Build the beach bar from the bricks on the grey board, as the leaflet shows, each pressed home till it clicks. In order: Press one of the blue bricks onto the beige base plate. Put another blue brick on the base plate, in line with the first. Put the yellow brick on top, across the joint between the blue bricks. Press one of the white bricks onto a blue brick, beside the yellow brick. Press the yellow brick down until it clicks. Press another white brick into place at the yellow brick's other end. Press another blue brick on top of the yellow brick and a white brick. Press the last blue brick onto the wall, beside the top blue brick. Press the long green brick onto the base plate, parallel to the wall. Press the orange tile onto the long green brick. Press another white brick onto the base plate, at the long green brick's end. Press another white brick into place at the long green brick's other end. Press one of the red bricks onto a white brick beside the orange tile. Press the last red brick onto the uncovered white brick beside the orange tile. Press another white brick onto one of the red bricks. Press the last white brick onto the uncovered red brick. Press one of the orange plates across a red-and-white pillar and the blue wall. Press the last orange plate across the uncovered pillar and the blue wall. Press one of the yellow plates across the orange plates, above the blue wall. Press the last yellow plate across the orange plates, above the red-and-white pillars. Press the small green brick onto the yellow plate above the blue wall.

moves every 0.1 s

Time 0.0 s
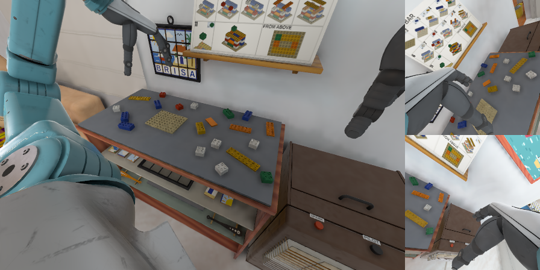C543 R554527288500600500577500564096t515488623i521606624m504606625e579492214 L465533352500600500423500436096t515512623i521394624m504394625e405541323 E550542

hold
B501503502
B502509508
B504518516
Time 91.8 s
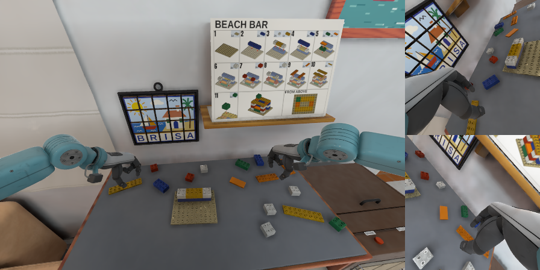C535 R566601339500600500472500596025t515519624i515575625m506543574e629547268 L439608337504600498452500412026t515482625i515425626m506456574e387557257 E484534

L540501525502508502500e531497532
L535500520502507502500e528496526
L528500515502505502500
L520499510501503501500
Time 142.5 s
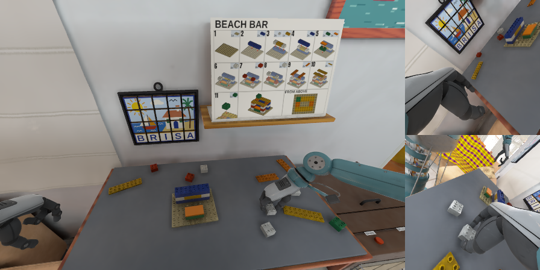C535 R562631321500600500400500492021t515522624i515571625m506544574e626563272 L404601291500600500485500401026t515482624i515425625m506456574e368548202 E484534

Rt500504500i500495500
Rt500504500i500495500
Rt500499500i500499500
Rt501507498i501493498m500500499
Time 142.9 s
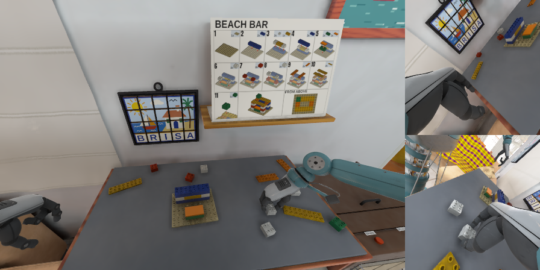C535 R562631321500600500400500492017t515524625i515568626m506544574e626563272 L404601291500600500485500401026t515482624i515425625m506456574e368548202 E484534

R499500500t501515496i502485495m500500497
R497497500500501500500t502522494i503480494
R493494499500504500500m500500497
R482491498501510500500m500500497
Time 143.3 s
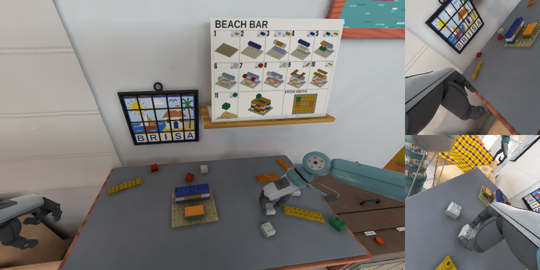C535 R560629321500600500400500497015t515525624i516566625m507544571e626562272 L404601291500600500485500401026t515482624i515425625m506456574e368548202 E484534

R468489497500517500500i502481494m500500497
R456489497500523500500m500500497
R448490496500527500500
R443490495500530501500m500500497
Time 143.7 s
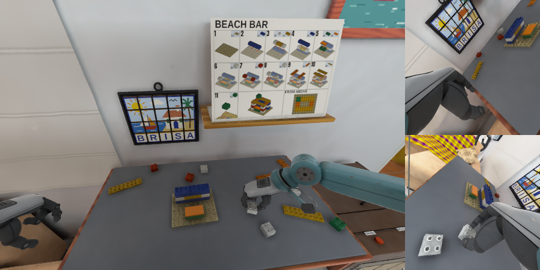C535 R541625319501600499404501529015t515525624i516566625m507544568e624566274 L404601291500600500485500401026t515482624i515425625m506456574e368548202 E484534

R440491495500532501500
R438490496500533500500
R436490497501534500500m500500497
R436489497501535500500
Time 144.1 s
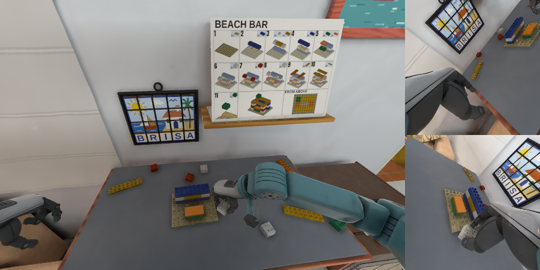C535 R515621318501600499428501569015t515525624i515566625m507544564e606586284 L404601291500600500485500401026t515482624i515425625m506456574e368548202 E484534

R436489496501536501500
R437491496501535500500m500501499
R439494495500533500500
R448501495500528500500
